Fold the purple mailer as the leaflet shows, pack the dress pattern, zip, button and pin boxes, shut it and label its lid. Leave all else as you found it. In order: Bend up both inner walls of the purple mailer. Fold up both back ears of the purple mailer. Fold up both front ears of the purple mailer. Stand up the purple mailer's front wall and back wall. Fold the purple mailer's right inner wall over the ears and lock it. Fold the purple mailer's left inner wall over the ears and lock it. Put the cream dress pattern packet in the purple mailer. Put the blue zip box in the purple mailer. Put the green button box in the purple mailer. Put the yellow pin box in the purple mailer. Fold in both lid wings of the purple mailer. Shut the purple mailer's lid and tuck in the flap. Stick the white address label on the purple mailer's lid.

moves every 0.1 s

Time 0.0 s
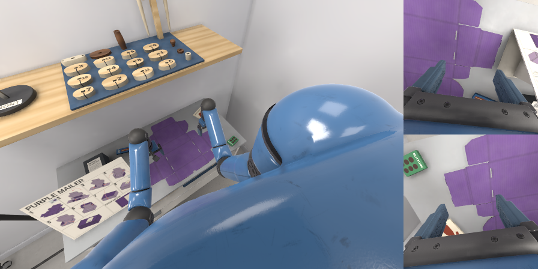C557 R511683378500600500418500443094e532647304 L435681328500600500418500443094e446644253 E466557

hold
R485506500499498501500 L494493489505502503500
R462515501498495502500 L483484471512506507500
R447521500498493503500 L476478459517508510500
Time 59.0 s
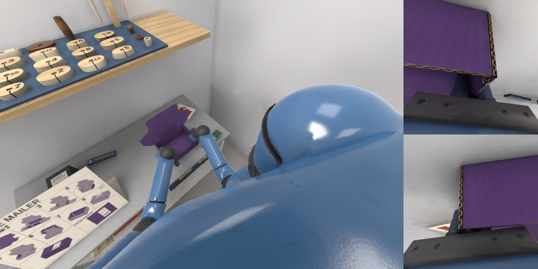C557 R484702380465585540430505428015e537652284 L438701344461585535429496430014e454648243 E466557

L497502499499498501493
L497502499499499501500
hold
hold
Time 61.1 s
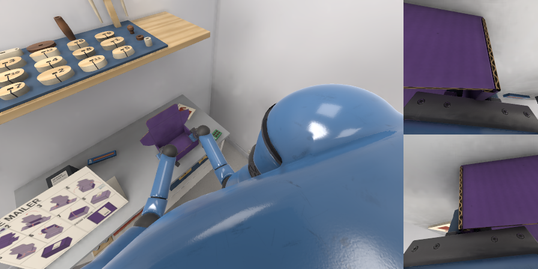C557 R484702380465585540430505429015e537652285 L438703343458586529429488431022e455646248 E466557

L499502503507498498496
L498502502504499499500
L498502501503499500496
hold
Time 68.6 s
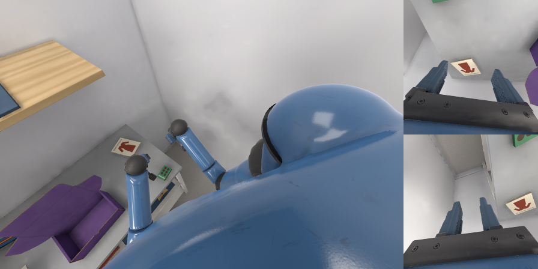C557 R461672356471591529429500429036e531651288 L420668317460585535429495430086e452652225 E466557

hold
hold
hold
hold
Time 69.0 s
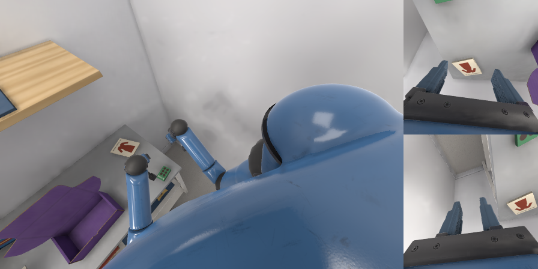C557 R460672355470591529429499429036e529651287 L419668316460585534429494430086e451652223 E466557

hold
L483508515502505501500
L467517532504510502500
L460520537505512502500
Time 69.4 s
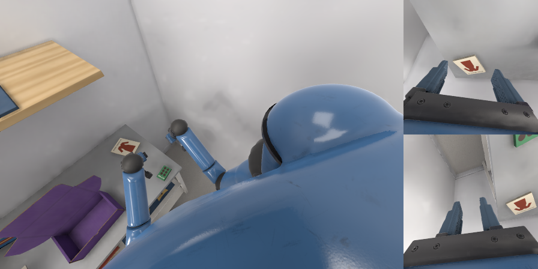C557 R461672356471591529429500429036e530651288 L412672323461583540424496435086e450651227 E466557

L460520537505513502500
L460520536505512502500
L460519535506512502500
L461519535506512501500
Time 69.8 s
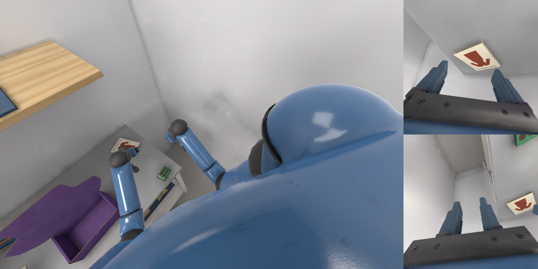C557 R461672356471591529429500429036e530651287 L394681339468579552413498451086e444649236 E466557

L462519535506512501500
L461519536506513501500
L462518534505512501500
L469514527504509501500
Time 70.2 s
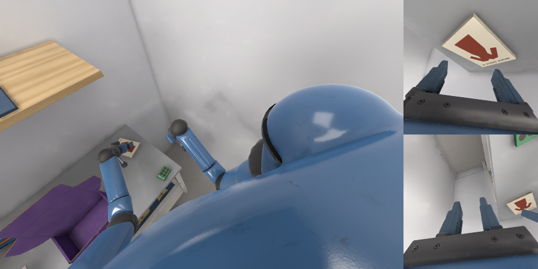C557 R461672356471591529429500429036e530651287 L377690355478574564405500468086e431643249 E466557

L478510519503507501500
L488504509
L497500502
hold
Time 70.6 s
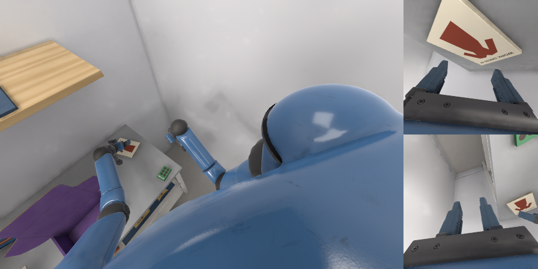C557 R461672356471591529429500429036e530651287 L371693360482572567404500474086e426639255 E466557

hold
hold
hold
L500514501501499500500
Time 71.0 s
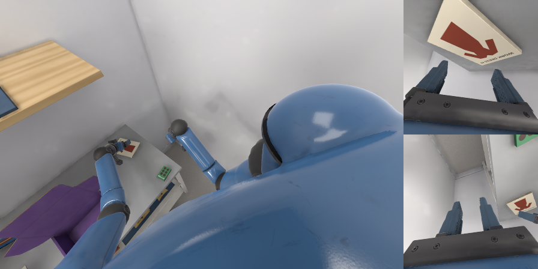C557 R461672356471591529429500429036e530651287 L371693360482572567404500473086e426639255 E466557

L501526502
L502522501
L501514500
L500511499
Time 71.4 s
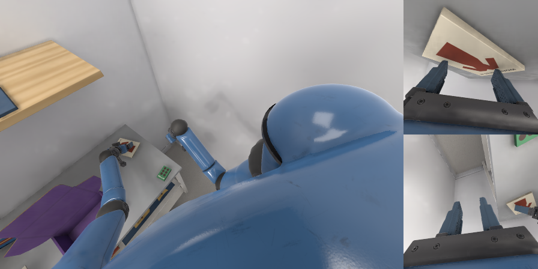C557 R461672356471591529429500429036e530651287 L372702360481572567404500473086e425637257 E466557

L501508499
L506508494
L513508488498500499500
L521509482491500497500
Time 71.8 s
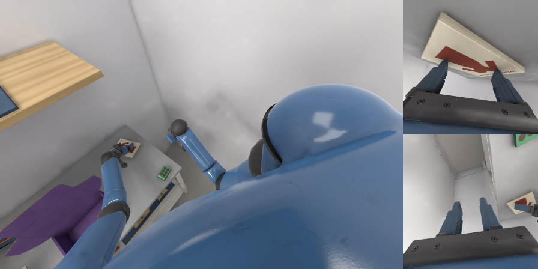C557 R461672356471591529429500429036e530651288 L373703359480571568404500472086e426639255 E466557

L527509477485501495500
L529509474483501495500
L529509473482500495500
L528509473482500494500
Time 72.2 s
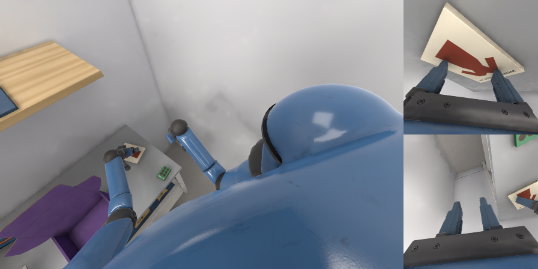C557 R460672356471591529429500429036e530651288 L384703350485585551404500473086e432643251 E466557

L528509474482501494500
L528509473482501495500
L527509474482500495500
L522509478482500495500
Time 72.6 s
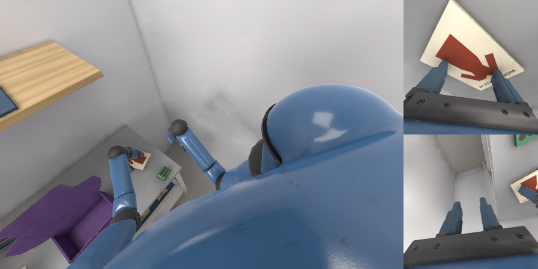C557 R461672356471591529429500429036e530651288 L396704339492595529404500473086e435643251 E466557

L517509483483501495500
L509508490489500497500
hold
hold
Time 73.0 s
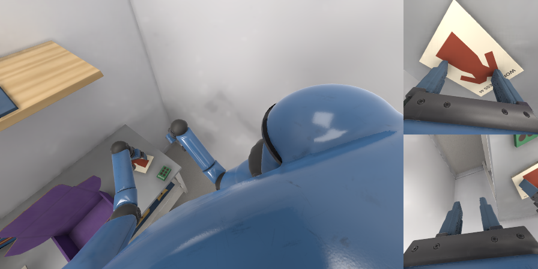C557 R460672356471591529429500429036e530651288 L400705336496599514403500474086e434641255 E466557

hold
R485510488498513499496 L501500497
R469520476496526498500 L500493497
R464523472496530497500 L499483500
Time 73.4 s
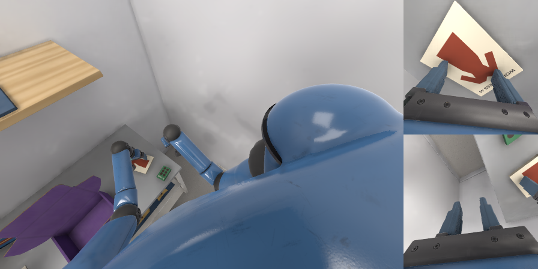C557 R454676350478592531417499445036e526650287 L401703335496599513404500474086e435642254 E466557

R465522472496530497500 L496479500501502500496
R465522471495529498496 L480484503502512500500
R466522470494529500496 L463492507504522500500
R465523470494530501496 L456495510505527500500
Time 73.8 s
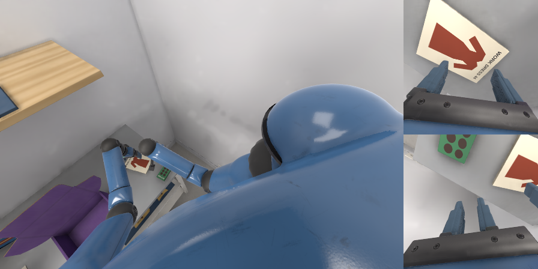C557 R438687337496595531401500487028e513647289 L392697337499598517400501492082e430640256 E466557

R466522471495529500496 L456496510506526500496
R472517476496524500496 L464496508505521500500
R481512483497517501496 L476497504503515500496
R491506491498509501496 L489497502502508500500
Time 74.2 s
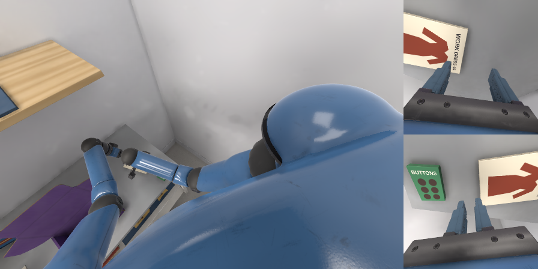C557 R427695327506597525403500523020e500641289 L377696340507597523403501524074e420632261 E466557

R499501497499502501496 L498498501501502501496
R501499500499500501496 L501499500500500501500
R501500500500500500496 L501500500500500500496
R500500500500500500496 L500500500
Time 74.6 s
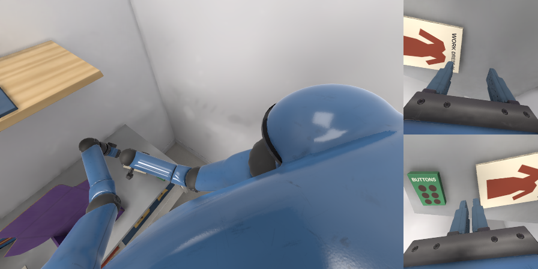C557 R425695326506597524403500526012e498641289 L375695340507597524404500526066e418632261 E466557

R499500500500500500497 L499500500500500500496
R500500500500500500497
L500500499500500500496
R501499500500500500497
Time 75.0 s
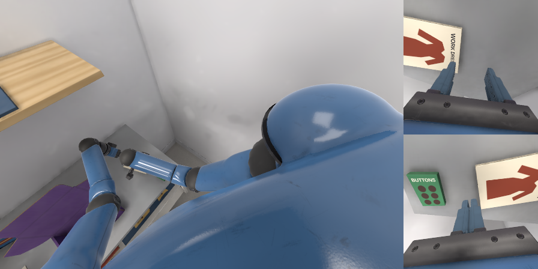C557 R426695326506597524403500526004e499641289 L376695340507597524404500526058e419632261 E466557

L501499500500500500496
hold
L500500500500500500496
hold
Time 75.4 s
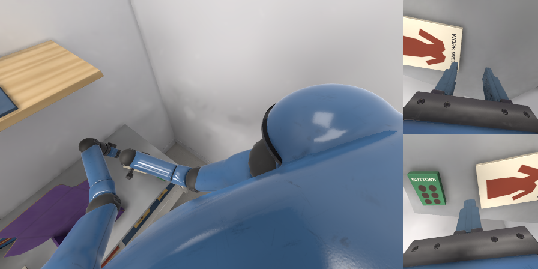C557 R426695326506597524403500526000e499641289 L376695340507597524404500526050e419632261 E466557

L500500500500500500496
hold
L500499500500500500496
hold
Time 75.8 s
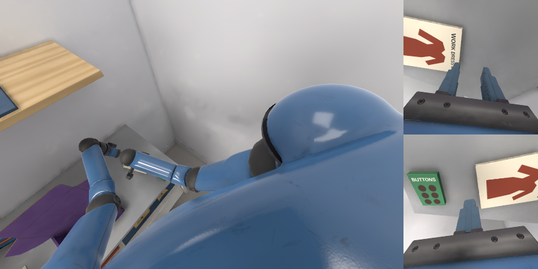C557 R426695326506597524403500526000e499641289 L376695340507597524404500526042e418632262 E466557

L500500500500500500496
hold
L501500500500500500496
hold
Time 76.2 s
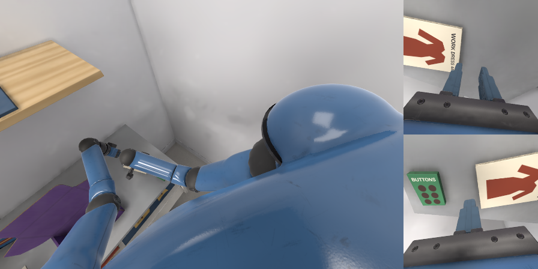C557 R426695326506597524403500526000e499641289 L376695340507597524404500526034e419632262 E466557

L500499499500500500496
hold
L500500500500500500496
hold
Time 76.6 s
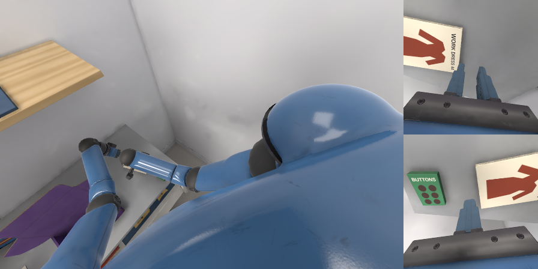C557 R426695326506597524403500526000e499641289 L376695340507597524404500526026e418632262 E466557

L500500500500500500496
hold
L500499500500500500496
hold
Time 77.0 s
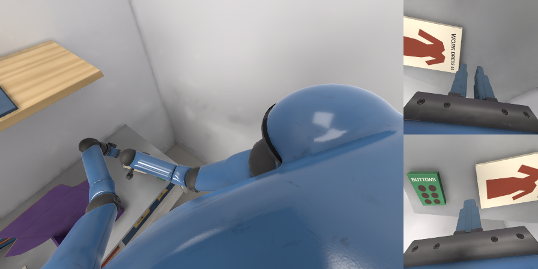C557 R426695326506597524403500526000e499641289 L376695340507597524404501526018e418632262 E466557

L500499500500500500496
hold
L501500500500500500496
hold
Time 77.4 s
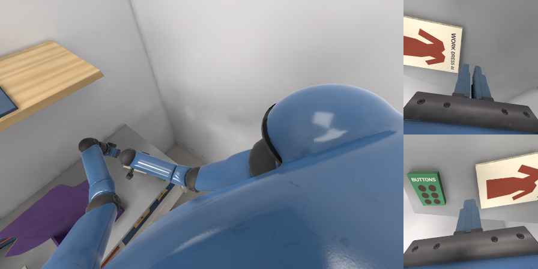C557 R426695326506597524403500526000e499641289 L376695340507597524404501526010e418632262 E466557

L500500499500500500497
hold
L500500500500500500497
R499508501500499500500 L502508499
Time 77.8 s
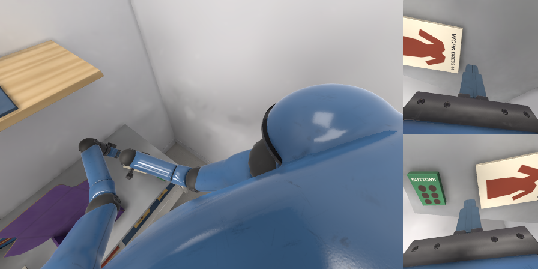C557 R426695326506597524403500526000e499641289 L376695340507597524404501526000e418632262 E466557

R499521502 L504520498500499501500
R498526502 L505525497
R497523502 L506523498
R495515502 L507515498
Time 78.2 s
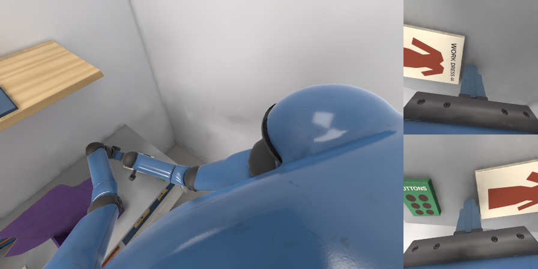C557 R425705327507597524403500525000e497640290 L378705339506597524403500526000e420633261 E466557

R493505502 L507506498
R493500501 L507500498
R495499501 L506499498
R496499501 L505500498
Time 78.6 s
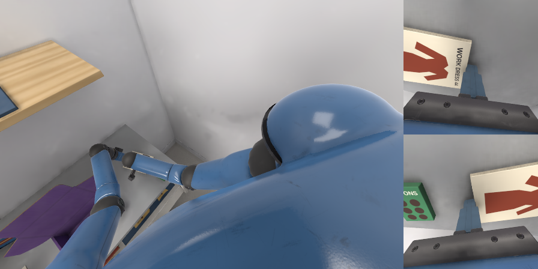C557 R423707328507597524403501525000e494638291 L380706338505597524403499525000e421634260 E466557

R496499501 L505501499499500499500
hold
hold
L504501498
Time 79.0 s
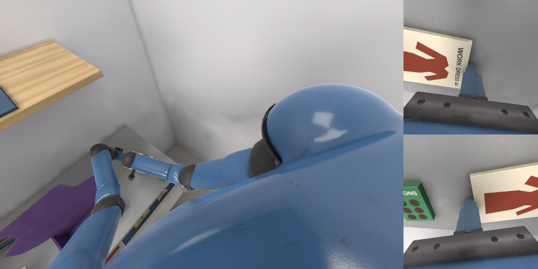C557 R422707328508597523403501525000e494638291 L380706338505597524403499525000e422634260 E466557

R496495500 L504497498
R496490500 L504492498
R496480501 L504482498
R497470501500498502500 L504473497499499498500
